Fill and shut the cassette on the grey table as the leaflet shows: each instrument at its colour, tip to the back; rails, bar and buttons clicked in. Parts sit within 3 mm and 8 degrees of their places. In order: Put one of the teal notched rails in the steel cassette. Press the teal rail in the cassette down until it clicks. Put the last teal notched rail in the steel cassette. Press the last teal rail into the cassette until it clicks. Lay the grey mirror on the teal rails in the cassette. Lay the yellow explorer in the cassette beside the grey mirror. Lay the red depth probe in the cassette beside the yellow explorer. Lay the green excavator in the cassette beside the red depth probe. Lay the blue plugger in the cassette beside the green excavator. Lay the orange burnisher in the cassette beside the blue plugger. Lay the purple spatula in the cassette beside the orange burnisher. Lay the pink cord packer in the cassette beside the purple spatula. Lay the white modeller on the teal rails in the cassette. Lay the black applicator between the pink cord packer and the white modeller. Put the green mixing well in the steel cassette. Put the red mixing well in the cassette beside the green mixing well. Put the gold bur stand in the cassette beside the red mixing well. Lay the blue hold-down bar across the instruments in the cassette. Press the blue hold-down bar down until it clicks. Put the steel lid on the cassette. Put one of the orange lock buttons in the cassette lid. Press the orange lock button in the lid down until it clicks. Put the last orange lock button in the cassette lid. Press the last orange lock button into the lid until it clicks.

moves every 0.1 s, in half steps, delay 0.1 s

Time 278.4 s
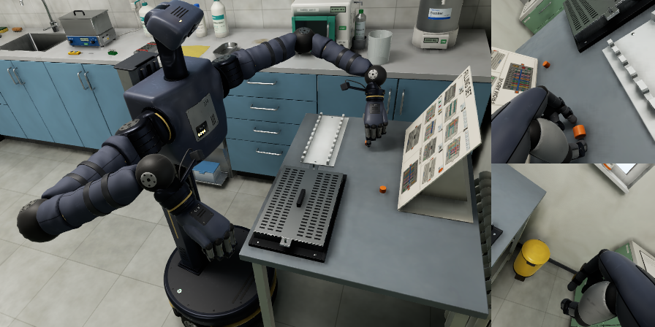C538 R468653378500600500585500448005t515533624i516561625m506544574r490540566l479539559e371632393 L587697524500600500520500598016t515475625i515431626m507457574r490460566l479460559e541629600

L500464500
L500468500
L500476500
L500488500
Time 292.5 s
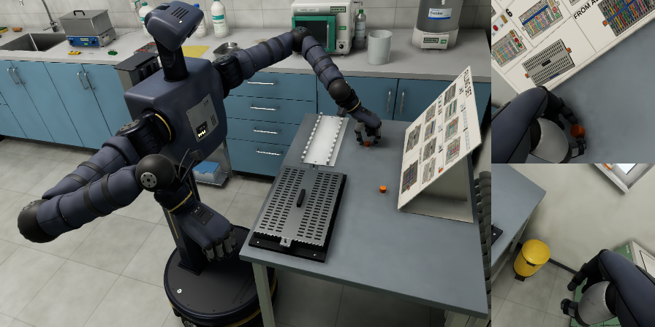C538 R468653378500600500585500448005t515533624i516561625m506544574r490540566l479539559e371633393 L585700523500600500405500531010t515470625i515435626m506456574r490460566l479461559e538630605

Lt500495500i500505500
Lt500495500
Lt500496499i500504499
Lt501493497i501508497m500500497r500500497l500500498
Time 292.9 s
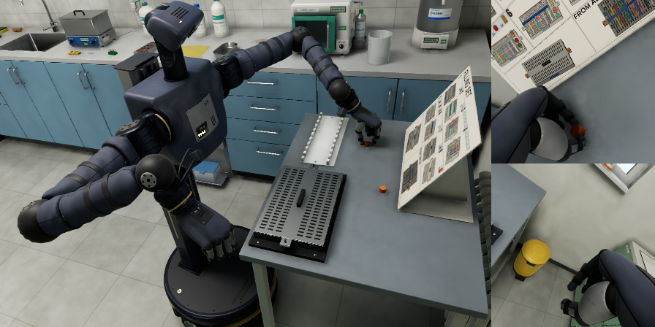C538 R468653378500600500585500448005t515533624i516561625m506544574r490540566l479539559e371633393 L585700523500600500405500531005t515467625i515438626m506456574r490460566l479461559e538630605

Ll501500497
Lt501491498i502509498m500500497
Lt501490498i501508498m500500497r500500497l501499497
Lm500500497
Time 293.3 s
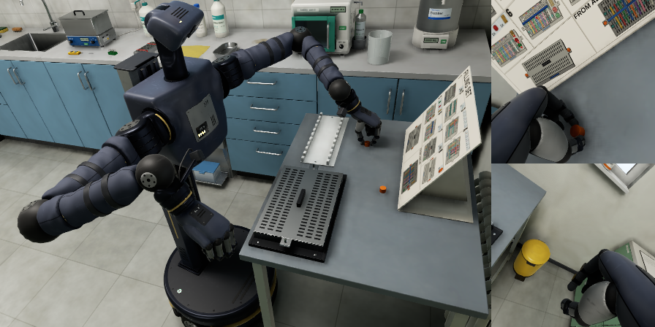C538 R468653378500600500585500448005t515533624i516561625m506544574r490540566l479539559e371633393 L586700523500600500405500530005t515467624i516439625m506456571r490460563l479461557e538630605

Lm500500497r500500497l500500498
L500498500m500500497r500500497l500500498
L500488500
L500474500m500500497r499499498l500499498
